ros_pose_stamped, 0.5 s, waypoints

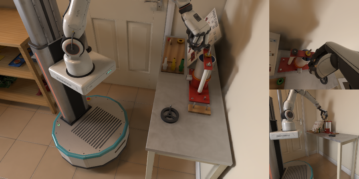R 598 367 1022, 0 3 -100, 99 -14 -1, 20, tips 22 43 176, 33 87 179, 8 82 177, -14 61 79, -31 59 72. Base. Camera 840 -543 1594, -40 57 -71, 82 57 -1
pose: {position: {x: 0.5982, y: 0.3668, z: 1.0222}, orientation: {x: -0.753, y: -0.657, z: -0.011, w: 0.013}}
gripper: {position: 0.0198}
thumb: {thumb_x: 0.0220, thumb_y: 0.0432, thumb_z: 0.1761}
index: {index_x: 0.0335, index_y: 0.0869, index_z: 0.1786}
middle: {middle_x: 0.0082, middle_y: 0.0817, middle_z: 0.1767}
ring: {ring_x: -0.0145, ring_y: 0.0613, ring_z: 0.0793}
little: {little_x: -0.0312, little_y: 0.0592, little_z: 0.0721}
base: {forward: 0.0000, left: 0.0000, turn_left: 0.000}

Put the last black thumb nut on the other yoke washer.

pose: {position: {x: 0.6971, y: 0.3199, z: 1.0242}, orientation: {x: -0.754, y: -0.656, z: -0.013, w: 0.009}}
gripper: {position: 0.0051}
thumb: {thumb_x: 0.0249, thumb_y: 0.0601, thumb_z: 0.1712}
index: {index_x: 0.0312, index_y: 0.0733, index_z: 0.1744}
middle: {middle_x: 0.0082, middle_y: 0.0777, middle_z: 0.1749}
ring: {ring_x: -0.0148, ring_y: 0.0618, ring_z: 0.0789}
little: {little_x: -0.0304, little_y: 0.0588, little_z: 0.0721}
base: {forward: -0.0001, left: -0.0001, turn_left: 0.000}
